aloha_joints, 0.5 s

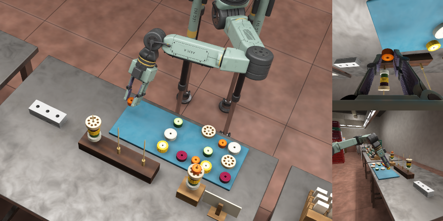R joints -27 104 81 122 103 81 106, 661 -287 122, 46 -21 -87, 41 91 0, 30. Torso joints 618. Base. Camera 1695 -48 1457, -60 -6 -80, -20 98 8
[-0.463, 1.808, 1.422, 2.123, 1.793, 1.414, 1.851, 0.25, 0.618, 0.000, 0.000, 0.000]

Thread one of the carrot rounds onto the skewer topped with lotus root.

[-0.291, 1.887, 1.379, 1.725, 1.688, 1.441, 2.082, 0.22, 0.618, 0.000, 0.000, 0.000]
